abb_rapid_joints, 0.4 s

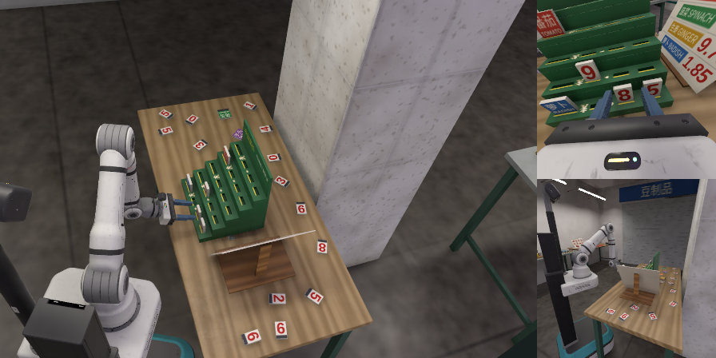R joints -8 46 133 -107 68 5, 497 -139 81, 38 -84 -38, -92 -39 -8, 52. Torso joints 478. Base. Camera -536 -404 1572, 64 0 -77, 13 -99 11
MoveAbsJ [-7.9,46.4,133.4,-106.6,67.5,4.6], vmax, fine, tool0;
g_MoveTo 51.7;
Set_torso [478.0];
Set_base [0.0,0.0,0.0];

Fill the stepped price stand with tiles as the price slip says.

MoveAbsJ [-3.6,36.1,128.9,-85.8,67.0,10.5], vmax, fine, tool0;
